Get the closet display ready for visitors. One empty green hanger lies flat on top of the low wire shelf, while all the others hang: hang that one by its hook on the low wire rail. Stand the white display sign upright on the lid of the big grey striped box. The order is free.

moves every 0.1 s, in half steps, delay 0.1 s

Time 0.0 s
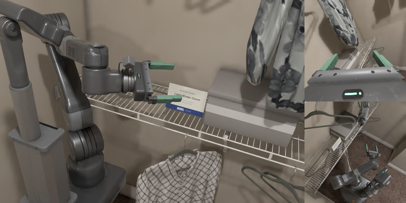C533 R529603432597507521517538409110e420591498

hold
R503502505497498502500
R507506515490492504495
R511512526484486508500
R516516534476482510491
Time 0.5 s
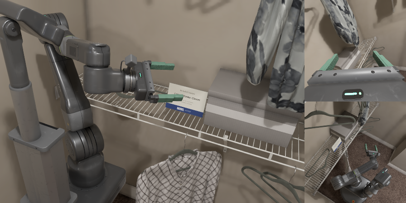C533 R530604434596510525520534408105e419591497

R517516539471478511500
R515518540471478511496
R515520540473478510500
R517520539473476510497
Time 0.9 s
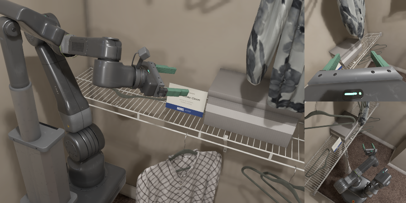C533 R533608443590524536533516407097e413590489

R517520539471476511500
R517520539473476510496
R514520538472476508500
R514522538472476508497
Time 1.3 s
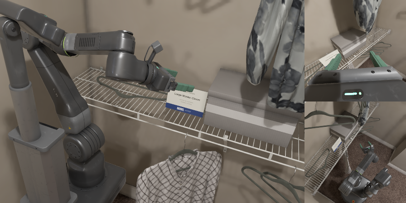C533 R537613451581538545549500413090e411588478

R514520538472476508500
R514522538474476507496
R514522538473476505500
R514522538473474505497
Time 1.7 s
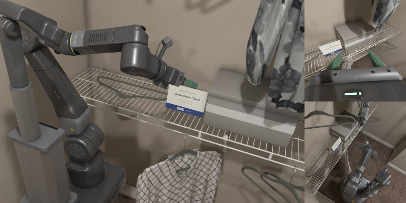C533 R540617459570552549564486425083e412586467

R512520539473474505500
R512522539473476505496
R512520539473476505500
R512522539474474504496
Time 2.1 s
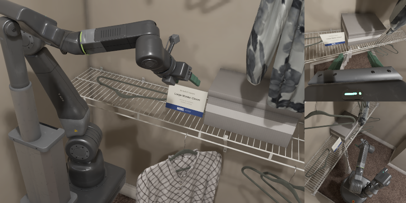C533 R543623468556567549579473445076e418583456

R513522541474474504500
R512522542473474502497
R509520541473474502500
R507520542473474502496
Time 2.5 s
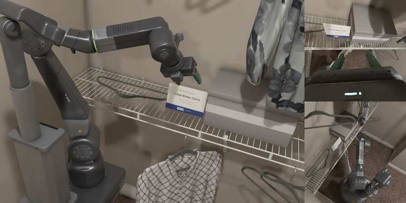C533 R545627476547576545588467465069e423581452

R508520544473474502500
R507522545472474501497
R503520547472474501500
R500518549474474500496
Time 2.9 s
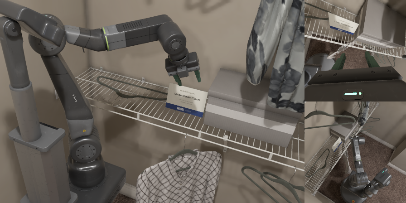C533 R547632487537586535593463494062e434579449

R498520550474474500500
R495520550473474498497
R493518549473474498500
R490518548473476498500
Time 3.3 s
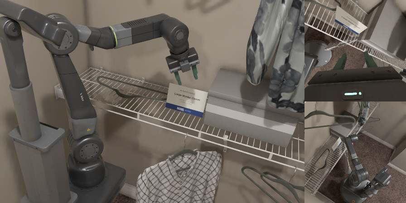C533 R546636496532591525591463517055e440578449

R490518548473476498500
R488518550475474497500
R488518552475474497500
R486518551474474495500
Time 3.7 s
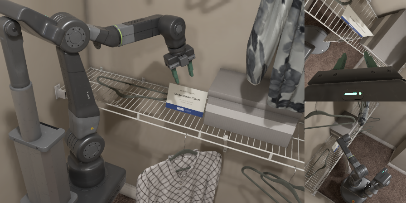C533 R544640507531594512585467541055e446578452

R486518551472476496500
R484518550472476496500
R485518552474474495500
R484516550474474495500
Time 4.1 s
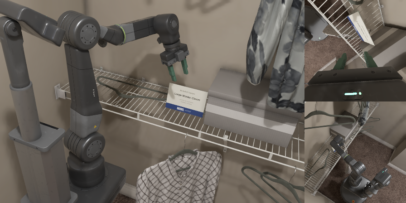C533 R541644518533594498574476562055e452578458

R484516550474476495500
R482518551472476493500
R483518553472476493500
R482516551472476493500
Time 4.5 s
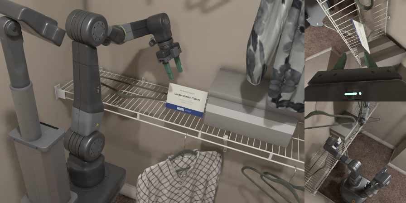C533 R537648530539591485560487579055e457579467

R483516548472476493500
R483516548472476493500
R484514543476480496500
R488510533482486497500
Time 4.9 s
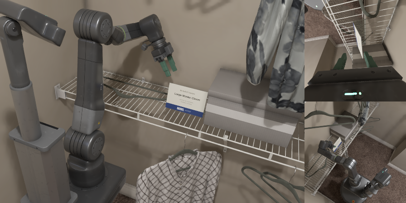C533 R534651541547584474545503589055e460581478

R493504519489492497500
hold
hold
R500500496
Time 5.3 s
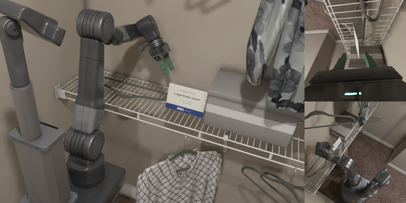C533 R533652544550582471540509591055e461582484

hold
hold
R500498496
hold
R498500497
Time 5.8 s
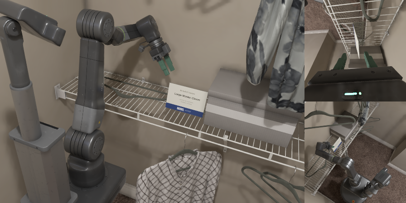C533 R533652544550582471540508591055e461582483

hold
hold
R511510495497500499500
R526522493494498501500
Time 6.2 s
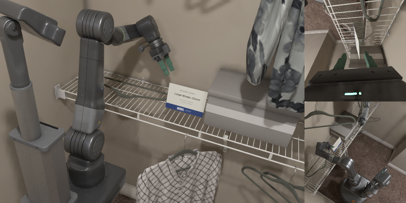C533 R532652544550582471540508591055e461582483

R540538492490498504500
R548546490490500504493
R547550485490500504500
R541548482493500504500
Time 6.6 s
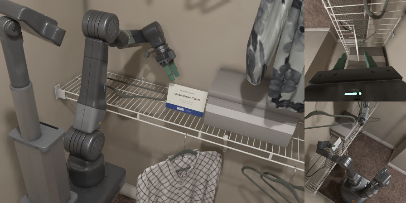C533 R540660542548581466539515591055e465584489

R532546480493500504500
R525542480494500501493
R519534481496500500500
R512524485498500501493
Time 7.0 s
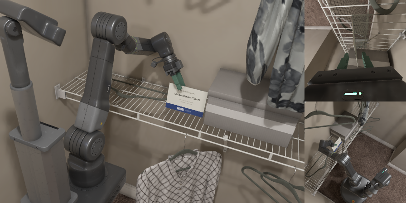C533 R549672538546580461539521590041e472588495

R506512491
R501502497500500500493
hold
R497498499500500500493
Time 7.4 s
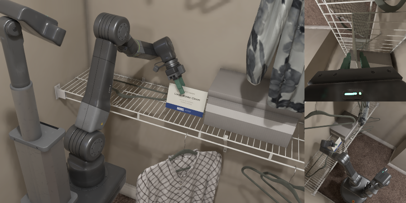C533 R550674537545580460539522589027e473588495

hold
R499498498500500500493
hold
R498498497500500500495
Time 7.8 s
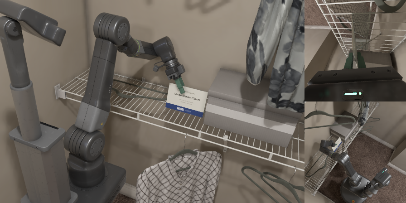C533 R550674537545580460539522589013e473588495

hold
R499498498500500500497
hold
hold
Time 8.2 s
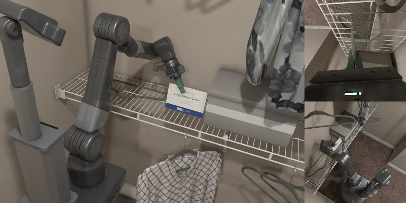C533 R550674537545580460539522589002e473588495

hold
R498498497502500499497
R498496497502500499504
R496482498
R496464498
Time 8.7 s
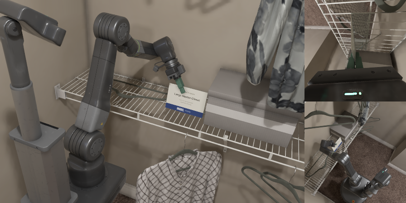C533 R550674537545580461539522590002e472588495

R492438498
R485414495
R481402495
R480400494
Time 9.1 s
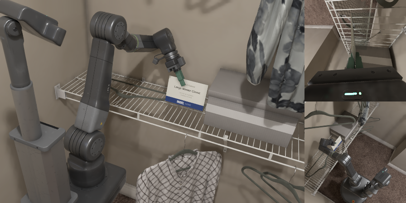C533 R549662537545580461539522590002e469586491

R478398495
R478398495
R478398495499500498500
R480402494
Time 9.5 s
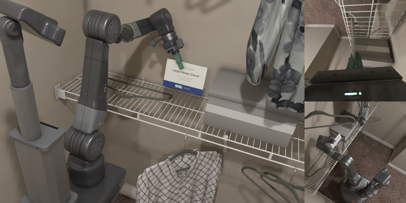C533 R544640536545580461539522590002e465583485

R482420494
R488442496500498500500
R493470497
hold
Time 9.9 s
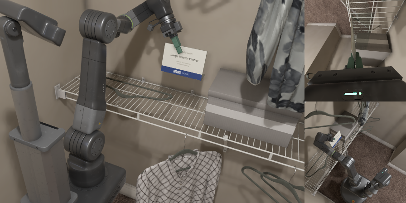C533 R541622535546580461538522590002e463582482

hold
R523500491
R547498481
R574500471
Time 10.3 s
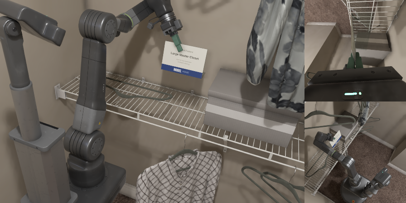C533 R542621535546580461538522590002e464582483

R591500465
R601502462
R601500462
R601500462
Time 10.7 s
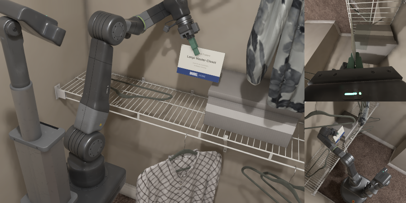C533 R561622528546580461538522590002e472584485

R600500460499502498500
R600500460
R599500463
R599500463
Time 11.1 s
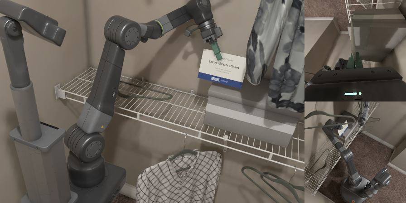C533 R584622520545580461539522589002e485589489

R596500462
R587502465
R571508470
R543516483
